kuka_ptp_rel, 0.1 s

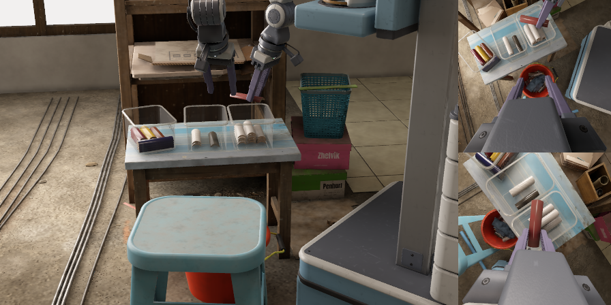R joints -39 63 115 38 -19 -4, 638 44 501, 34 2 -94, 7 -100 0, 25. L joints 34 51 132 -91 -29 -9, 582 246 577, 22 -43 -88, -91 -41 -3, 46. Torso joints 504. Camera -423 1443 1044, 59 -72 -38, -78 -63 -1

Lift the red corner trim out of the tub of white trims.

R: PTP_REL {A1 1.29, A2 -0.61, A3 1.21, A4 -9.04, A5 -0.58, A6 0.49}
R: GRIP(20.4)
